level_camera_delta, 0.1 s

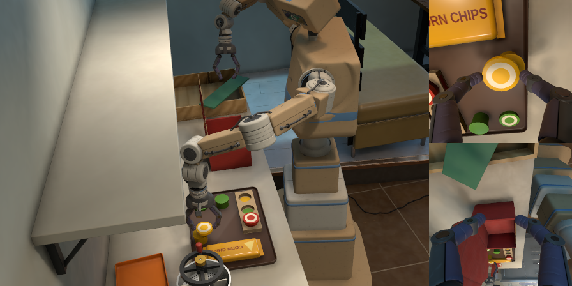R -38 1009 1978, -2 94 -34, 100 0 -6, 42, tips 0 -30 146, 0 29 146. L -145 1162 1203, 1 100 0, -100 1 -2, 53, tips 0 36 146, 0 -34 146. Base. Camera 2049, -5 57 82, 100 9 0

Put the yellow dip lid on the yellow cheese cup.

R500500500500500500501t500500501i500500500 L485508498499500501485t500497499i500505499 B500500500
